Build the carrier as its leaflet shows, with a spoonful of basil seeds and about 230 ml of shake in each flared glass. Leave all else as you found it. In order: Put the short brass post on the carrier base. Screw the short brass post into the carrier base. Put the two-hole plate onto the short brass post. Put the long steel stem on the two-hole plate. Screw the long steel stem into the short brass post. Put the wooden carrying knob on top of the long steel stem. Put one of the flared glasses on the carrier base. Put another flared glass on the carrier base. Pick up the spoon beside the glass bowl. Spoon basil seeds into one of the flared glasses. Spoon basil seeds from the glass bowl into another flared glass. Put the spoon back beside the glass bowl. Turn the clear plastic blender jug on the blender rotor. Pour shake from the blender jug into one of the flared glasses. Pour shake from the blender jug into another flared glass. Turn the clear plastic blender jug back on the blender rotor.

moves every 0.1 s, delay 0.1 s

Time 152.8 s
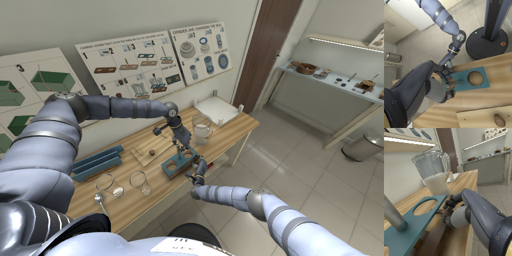C547 R508683352457550575575474560014t516533624i523561626m506561625r490540566l479539560e562615275 L486638347470594517419466547027t515474624i524432625m506432625r491459562l479461557e417555322 E511548

L501501504500460500500r500500502l500500502
L500501504500450499500r500500502e490491496
L500501504499449499500
L500501504499449500500r499500502
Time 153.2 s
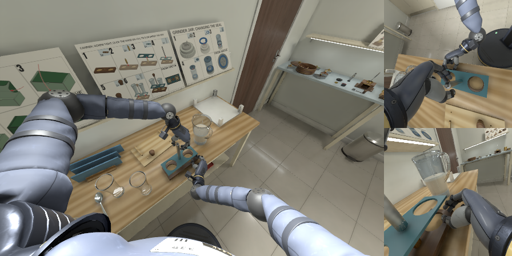C547 R508683352457550575575474560014t516533624i523561626m506561625r490540566l479539560e562615275 L486638347466594499406466495027t515474624i524432625m507432625r491459564l479461559e413551320 E511548

L500501505500450500500
L500501504500450500500
L499501503499448500500r500500501e501499500
L498501503499447500500
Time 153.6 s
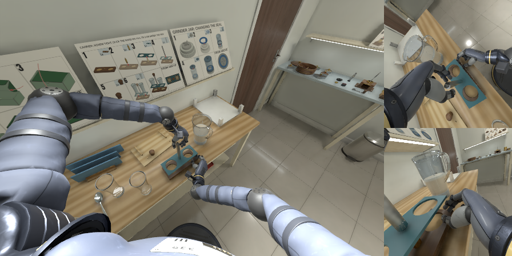C547 R508683352457550575575474560014t516533624i523561626m506561625r490540566l479539560e562615275 L485638347476594475435466433027t515474624i524432625m507432625r490459565l479461559e412550319 E511548

Rt489494500 L498501503500448500500
L498502503500448500500e506504503
L499501503500448500500
Rm499496500 L499501502500448500500
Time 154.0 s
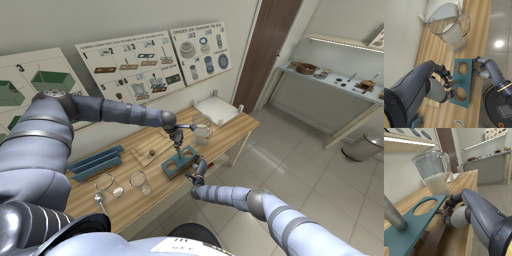C547 R508683352457550575575474560014t516533624i523561626m506561625r490540566l479539560e562615275 L485638347504594466510466406027t515474624i524432625m507432625r490460566l479461559e414553320 E511548

L498501501499448500500e512507505
L498501501499448500500
Rt490494500 L498502500499448500500
L499502500499448500500e511508504
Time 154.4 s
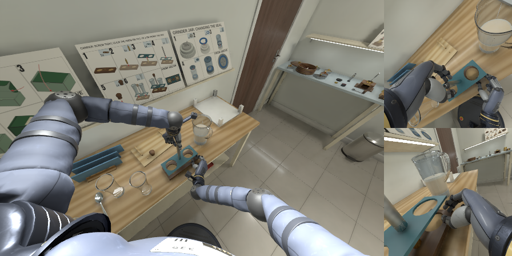C547 R508683352457550575575474560014t516532624i523561626m506561625r490540566l479539560e561615275 L485638347525594476566466434027t515474624i524432625m507432625r490460566l479461559e418557322 E511548

L499501500500450500500
Rm499497499 L500501501500466501500
L500501501499486501500
Rm499498499
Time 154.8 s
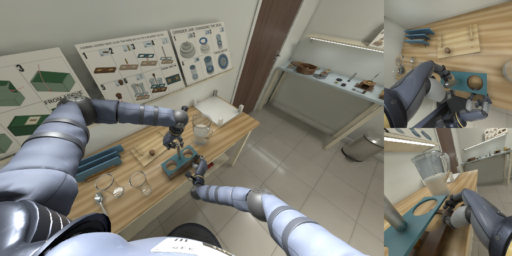C547 R508683352457550575575474560014t516532624i523561626m506561625r490540566l479539560e561615275 L485638347533594494592466482027t515474624i524432625m507432625r490460566l479461559e421559323 E511548

Rm499498500 L500501502
Lt500497500i500502500m500502500
Lt500489500i500510500m500510500
Lt500496499i500501500m500502500
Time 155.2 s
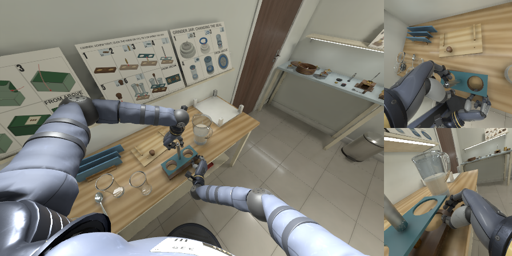C547 R508683352457550575575474560014t516533624i523561626m506561625r490540566l479539560e562615275 L485638347533594494592466483021t515471625i524435625m507435625r490460566l479461559e421559323 E511548

Lt500499500i500501500m500501500
Lt500501500i500505500
Lt500494499i499505500m499505499r500500499
Lt501488497i499507498m499508498r500500497l501500498
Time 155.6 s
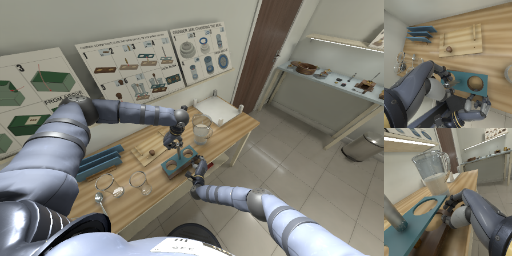C547 R508683352457550575575474560014t516533624i523561626m506561625r490540566l479539560e562615275 L485638347533594494592466483016t515469624i524439626m507436625r490460566l479461559e421559323 E511548

Rt490494501 Lt501485495i498506497m499509497
L501501502500501500500t501489497i499505498m500507498r500500497l501499497
L501501503500517499500i499504499m500507497r500500497
L502501504500538499500l501500497e492492498
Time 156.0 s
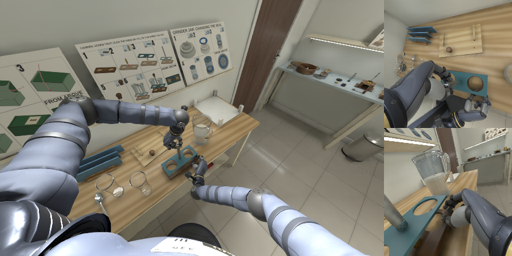C547 R508683352457550575575474560013t516533625i523561626m506562625r490540566l479539560e562615275 L485638347532594488588466467013t516467624i523440625m506437625r490459562l479460556e421559323 E511548

L502501504500549500500t500489497r500500497l500500498e492489498
Rt490493500 L503501504500552500500l500500498e488490496
Rt491492500 L503501504500552500500r500499497l500500498e487492495
L503501503500552500500t500489496m500508497l500499498e488494495
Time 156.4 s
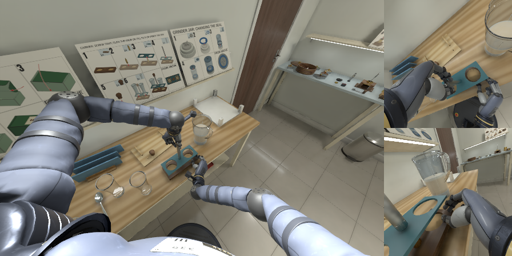C547 R508683352457550575575474560013t516533625i523561626m506561625r490540566l479539560e562615275 L485639347517594470548466419013t515467624i523440625m506437625r490459559l479460554e417555322 E511548

L503501503500552500500
L503501503500552499500t500488496r500499498l500499498e491492496
L503501502500552499500
L503501501500551500500t500486496m500508497l500499499
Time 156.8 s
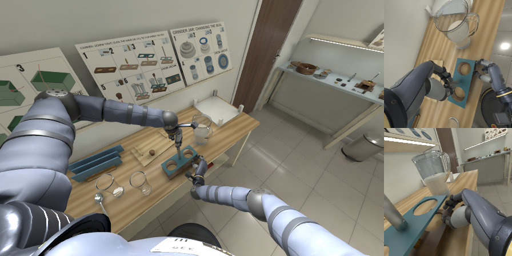C547 R508683352457550575575474560014t516533624i523561626m506561625r490540566l479539560e562615275 L485638347492594467477466409013t515467624i523440625m506438625r490458557l478459552e413552320 E511548

L503501501500551500500t500484495i499506498m500509496r499499499
L503501501500552500500e499495500
L502501500500551500500i499505498
Rt491492501 L502501500500550500500
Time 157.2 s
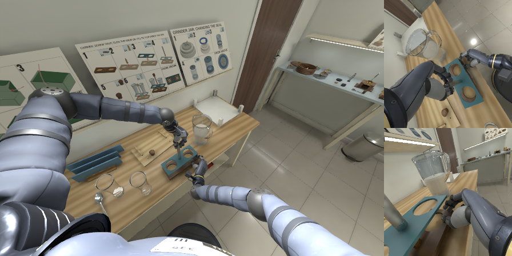C547 R508683352457550575575474560014t516533624i523561626m506561625r490540566l479539560e562615275 L486638347471594482421466450012t515467624i523441625m506438625r489458556l478458551e412550320 E511548

L502501500499551500500
L501501500499552500500
Rm499498500 L501501500500552500500e509506504
L500501500500551500500t499486495i499504499m500508497
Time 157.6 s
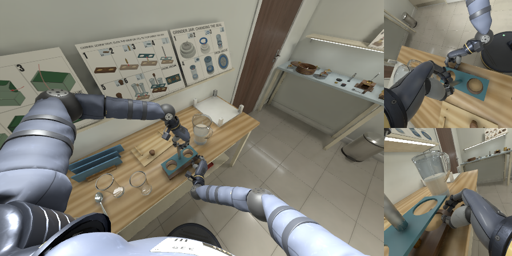C547 R508683352457550575575474560014t516533624i523561626m506561625r490540566l479539560e562615275 L486639347467594507408466518012t516467624i523440625m506438625r489458556l478458551e415553321 E511548

Rt491492500 L501501501499537500500t499494498i500502499m500504498
L501501502499517501500t500501500i500499500m500499500
Lt500502500i500498500m500498500
Lt499503500i500497500m500496500
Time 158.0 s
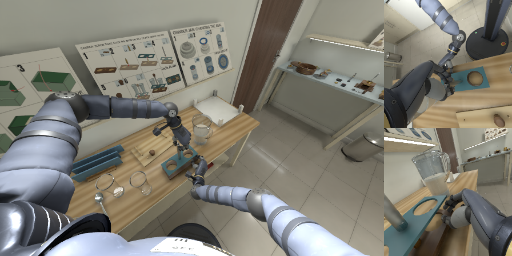C547 R508683352457550575575474560014t516532624i523561626m506561625r490540566l479539560e562615275 L486639347471594518419466548016t516469624i524439625m506438625r489458556l478458551e417555322 E511548

Lt499503500i500496500m500495500
Lt499505500i500495500m500496500r500502502l500501501
Rm500499501 Lt499504500r500501504l500501503
hold
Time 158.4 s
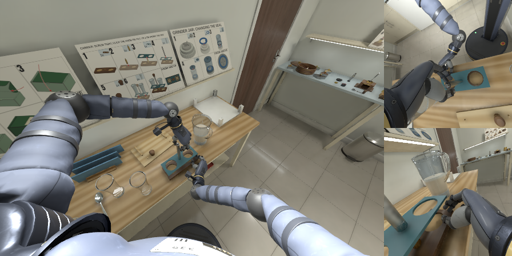C547 R508683352457550575575474560014t516532624i523561626m506561625r490540566l479539560e561615275 L486639347471594517419466548025t515474624i524434625m506433625r490459558l478459552e417555322 E511548

Lr500501506l501501506
Rt491493501 L500501501500499500500l501501504
Rm499500501 L501501502500484500500r500501505l500500503
Rm498500501 L501501504500464500500r500500502l500500502e492492497
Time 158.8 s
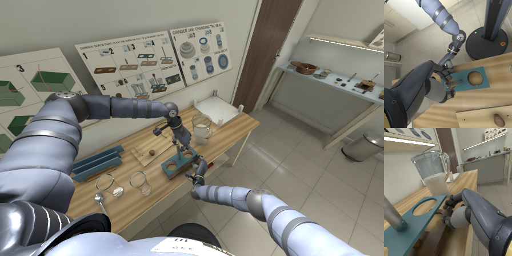C547 R508684352457550575576474560014t517532624i523561626m507561625r490540566l479539560e561615275 L486639347469594515415465540027t515474624i524433625m506432625r490460564l478460558e416555321 E511548

L500501505500452500500r500500502e492489497
L500500505500449500500e491489496
L500501504499449499500e494492497
L500501504499449499500l501501501
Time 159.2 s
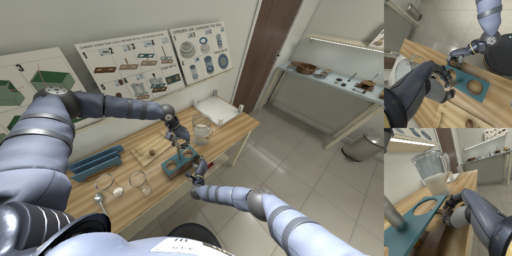C547 R508683352457550575575474560014t516532624i523561626m506561625r490540566l479539560e562615275 L485639347468594487413466465027t515474624i524433625m506432625r490460566l478460559e413550320 E511548

Rm499500501 L499501504500449500500
Rt491493501 L499501504500449500500
L499501504500448500500
L498501503499448500500e504503502
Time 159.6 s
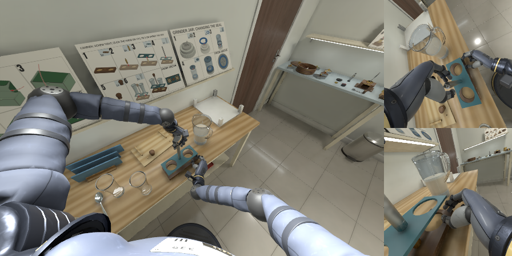C547 R508683352457550575575474560013t516533625i523561626m506561625r490540566l479539560e562615275 L485638347486594469462466414027t515474624i524433625m506432625r490460566l479461560e412551320 E511548

Rm499501500 L498501503499448500500
Rt491492500 L498501503500448500500
L498501502500448500500e511505505
L498501501499448500500
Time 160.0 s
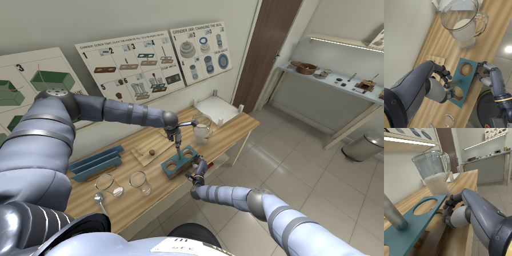C547 R508683352457550575575474560013t516534624i523561626m506562625r490540566l479539560e562615275 L485638347509594467524466409027t515474624i524433625m506432625r490460566l479461560e415552321 E511548

Rm498499501 L499501501499448500500
Rt491491501 L499502500499448500500e513508505
L499502500500448501500
Rt491491501 L499501500499448501500
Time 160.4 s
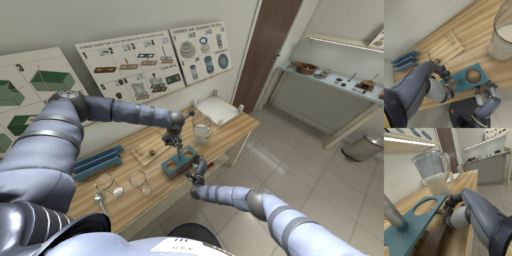C547 R508683352457550575575474560014t516533624i523561626m506562625r490540566l479539560e562615275 L485638347530594483581466452027t515474624i524433625m506432625r490460566l479461560e420556323 E511548

L499501500499462500500
L500501501500483500500
Rm499500501 L500501502500496500500
hold
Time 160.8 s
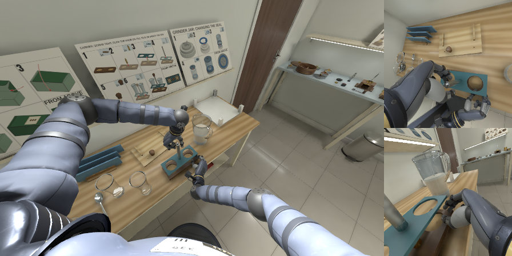C547 R508683352457550575575474560014t516533624i523561626m506561625r490540566l479539560e562615275 L485638347534594494592466483027t515474624i524433625m506432625r490460566l479461560e421558323 E511548

Lt500499500i500499500
Lt500491500i500508500m500509500
Lt500498500i500500501m500501500
Lt501492498i500503499m500504498r500500498l500499498
Rm500500501 Lt500496500i500505500m500501500r501500500l500499500
